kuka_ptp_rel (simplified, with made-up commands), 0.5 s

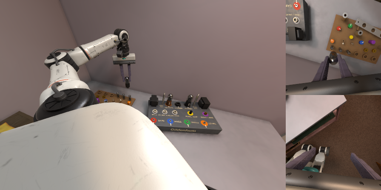R joints 111 63 -78 123 -64 110 -114, 330 -260 1092, 0 0 -100, 0 -100 0, 128. L joints 93 103 -79 90 -91 104 55, 282 634 996, 0 0 -100, -93 38 0, 31. Torso joints 357. Base. Head 62 40. Camera 110 75 1336, 36 68 -64, 88 -47 0

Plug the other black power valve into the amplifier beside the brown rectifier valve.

R: PTP_REL {A1 -0.01, A2 0.03, A3 0.00, A4 0.05, A5 -0.01, A6 -0.03, A7 0.01}
L: PTP_REL {A1 -1.47, A2 -12.84, A3 5.03, A4 2.33, A5 1.40, A6 4.04, A7 -32.67}
L: GRIP(20.7)
